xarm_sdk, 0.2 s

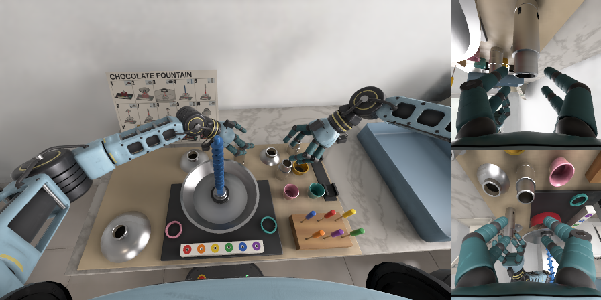R 454 -238 180, 0 58 -82, -100 0 0, 54, tips 19 -35 131, 19 35 131, -19 35 131, -19 -35 131. L 523 -86 148, 19 -72 -67, 97 25 0, 54, tips 19 35 131, 19 -35 131, -19 -35 131, -19 35 131. Base. Head -3 54. Camera 127 -5 646, 59 -3 -81, -5 -100 0
right.set_servo_cartesian([453.8, -237.7, 179.9, 179.8, 35.1, -90.1])
right.set_gripper_position(411)
right.move_thumb(18.9, -35.0, 131.3)
right.move_index(18.6, 35.1, 131.0)
right.move_middle(-18.6, 35.0, 131.1)
right.move_ring(-18.6, -35.1, 131.2)
left.set_servo_cartesian([523.3, -86.5, 148.1, -179.7, 48.1, 104.9])
left.set_gripper_position(412)
left.move_thumb(18.7, 35.4, 130.7)
left.move_index(18.6, -34.8, 131.1)
left.move_middle(-18.6, -34.6, 131.3)
left.move_ring(-18.6, 35.0, 131.0)
base.move(0.0, 0.0, 0.0)
head.move(-2.7, 53.9)

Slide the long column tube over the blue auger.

right.set_gripper_position(412)
right.move_index(18.6, 35.3, 131.2)
right.move_middle(-18.6, 35.2, 131.1)
right.move_ring(-18.6, -35.2, 131.2)
left.set_servo_cartesian([523.9, -87.3, 143.4, -179.9, 48.1, 104.9])
left.set_gripper_position(409)
left.move_thumb(18.8, 35.5, 130.7)
left.move_index(18.6, -34.7, 131.3)
left.move_middle(-18.6, -34.9, 131.4)
left.move_ring(-18.6, 35.3, 131.0)
base.move(0.0, 0.1, 0.0)
head.move(-2.8, 53.9)
